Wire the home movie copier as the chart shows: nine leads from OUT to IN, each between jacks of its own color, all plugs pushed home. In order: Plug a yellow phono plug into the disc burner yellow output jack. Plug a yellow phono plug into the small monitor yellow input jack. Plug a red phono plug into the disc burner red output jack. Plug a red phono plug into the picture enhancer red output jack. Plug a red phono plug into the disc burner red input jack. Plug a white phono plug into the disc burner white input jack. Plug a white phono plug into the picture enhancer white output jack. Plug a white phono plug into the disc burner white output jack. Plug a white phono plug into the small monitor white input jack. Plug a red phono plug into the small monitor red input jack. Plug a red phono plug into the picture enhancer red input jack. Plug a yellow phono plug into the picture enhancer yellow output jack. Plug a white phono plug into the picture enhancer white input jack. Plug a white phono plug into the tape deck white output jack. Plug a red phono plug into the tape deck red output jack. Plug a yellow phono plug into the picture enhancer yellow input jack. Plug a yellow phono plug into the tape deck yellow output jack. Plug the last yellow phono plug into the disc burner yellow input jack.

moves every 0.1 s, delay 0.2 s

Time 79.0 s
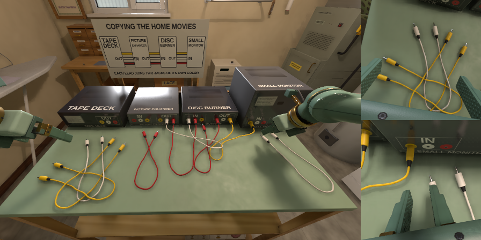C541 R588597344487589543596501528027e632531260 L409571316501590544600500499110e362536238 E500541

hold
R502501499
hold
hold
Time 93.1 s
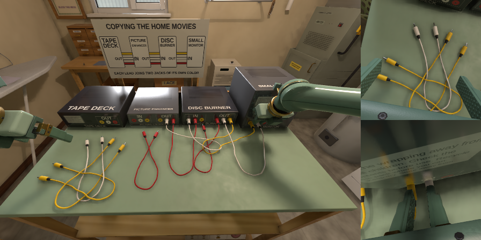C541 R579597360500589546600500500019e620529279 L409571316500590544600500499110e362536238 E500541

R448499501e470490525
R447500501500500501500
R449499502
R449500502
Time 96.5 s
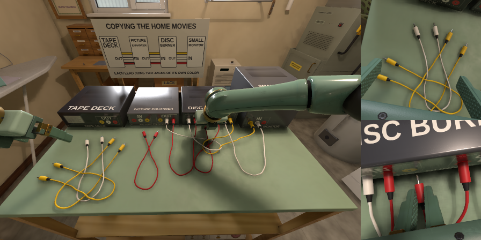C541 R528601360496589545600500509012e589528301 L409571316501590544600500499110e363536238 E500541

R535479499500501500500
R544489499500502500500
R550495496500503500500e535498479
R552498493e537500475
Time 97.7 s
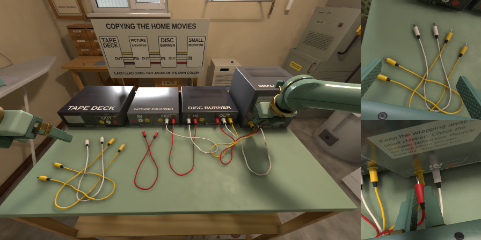C541 R585594354499589546600500502012e625528272 L409571316501590544600500499110e363536238 E500541

R518516500
R511517500
R506514500
R504509500
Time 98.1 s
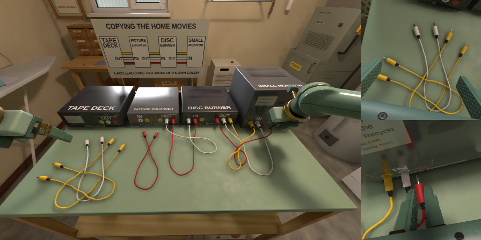C541 R592601354499589546600500501012e628532269 L409571316501590544600500499110e363536238 E500541

R502504500
hold
hold
hold
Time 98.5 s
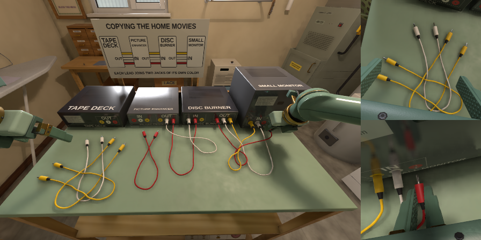C541 R593602355499589546600500501012e628533269 L409571316500590544600500499110e363536238 E500541

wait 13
R500500501
R500501503
R500500505
R500500505e496497506
R501500505
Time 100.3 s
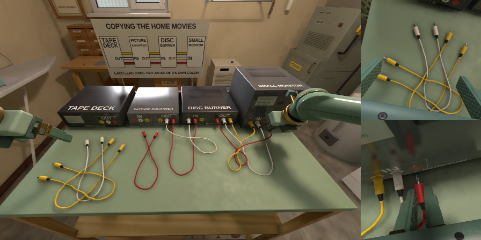C541 R593603356499589546600500501012e627533270 L409571316500590544600500499110e363536238 E500541

R500499505
R500499505500501500500
R500499505
R500499505
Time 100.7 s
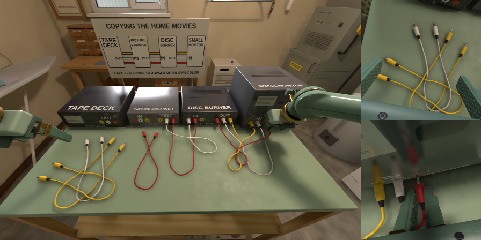C541 R593603358500589546600500500012e626532272 L409571316500590544600500499110e363536238 E500541

R500499506
R500499507502499500500
R500499507
R500499507502500500500
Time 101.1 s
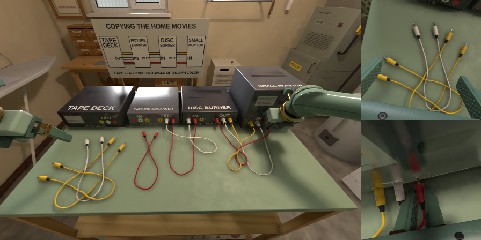C541 R593603360500589545600500500012e625532273 L409571316500590544600500499110e363536238 E500541

R500499508
R500499508
hold
hold
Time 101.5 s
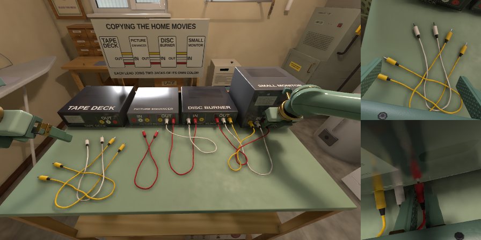C541 R593603361500589546600500500012e624533274 L409571316500590544600500499110e363536238 E500541

hold
R500498502 L507503504500501500460
R500499500501500500510 L515506509500502500460
R500498500501500500508 L527511515500504500460
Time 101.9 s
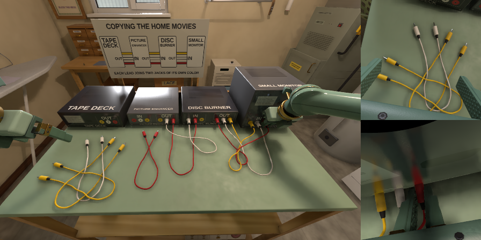C541 R593603361500589546600500500012e624533274 L411572317501590544600500499087e363536239 E500541

R500498499 L537515520500505500460e511478538
R500495498 L543517523500506500463
R501490495 L546517525501506500500
R500481487 L548519526501506500500
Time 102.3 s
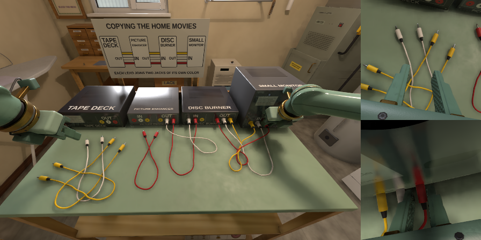C541 R593602361500589547600500500020e625532273 L424577324503590544600500492026e367528254 E500541

R500474477 L548518526501507500500
R501471466 L548518526500507499500
R501472459499500500503 L548518525500507499500
R501473454 L548518526501507499500
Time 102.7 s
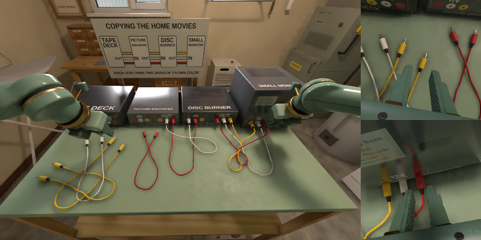C541 R593593352500588547600500500020e629530265 L444585335507590543599500483026e379524275 E500541

R501474454 L547518526501506500500
R501475453 L545517525501506500500
R500475453498500500500 L543515523501506499500
R500475455 L533511518501505499500
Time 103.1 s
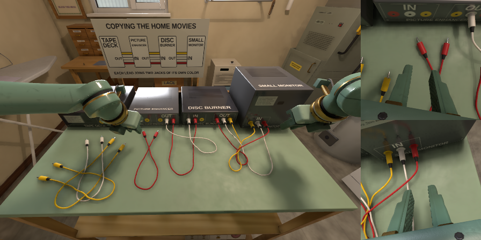C541 R594582333500588547600500500023e636532249 L464593346511590542597501474026e395527291 E500541

R500477459 L521508512
R500483467 L510504506
R500489477498500500500 L503500502501501500500
R500494489
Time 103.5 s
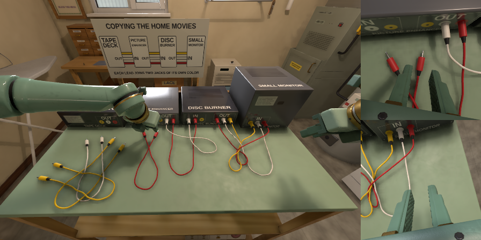C541 R594572316500589546600500500023e639537236 L474597352513590542595500470026e404529297 E500541

hold
L500500500
hold
hold
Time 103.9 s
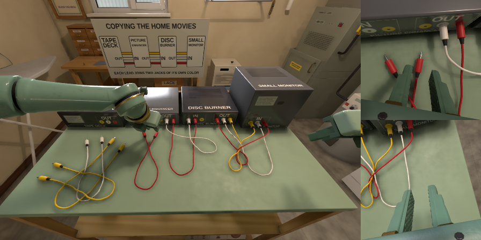C541 R594571314500590545600500500023e639537235 L474597352513590542595500469026e404529297 E500541

hold
L500507502500499500496
L501516504500498500500
L501523505500498500500
L501525505500498500500
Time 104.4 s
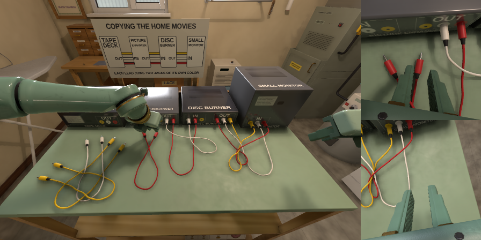C541 R594571314500590544600500500023e639537235 L474602353513590543596500471022e405531298 E500541

L500519502
R500499499 L500512500
L500505500
L500501500500500500478
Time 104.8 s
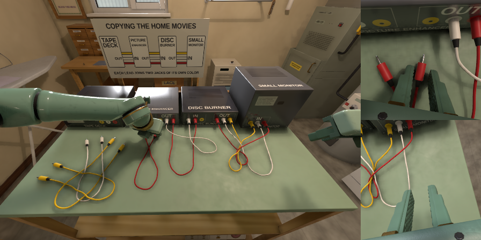C541 R594571314500590544600500500023e639537235 L475609354512590543596500472022e407536299 E500541

hold
hold
hold
hold
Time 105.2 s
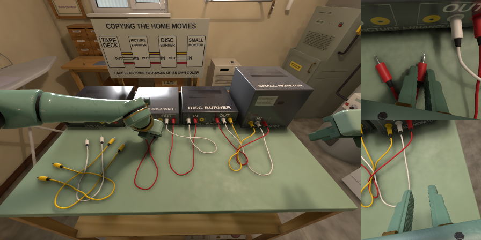C541 R594571314500590544600500500023e639537235 L475609354512590542596500472012e407536299 E500541

L499494500
L497488500500499500500
L489481502500496500500
L478478505500492500500
L464482508500487500500
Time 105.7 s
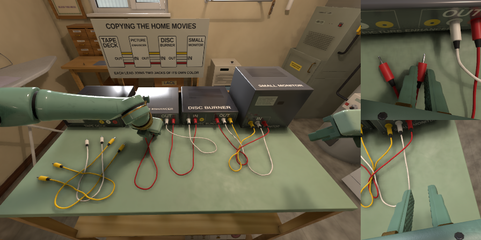C541 R594571314500590544600500500023e639537235 L473605354511590543597500475012e405534298 E500541

L455490510500483500500
L455498510500483500500
L462503509500487500500
L475504506500493500500
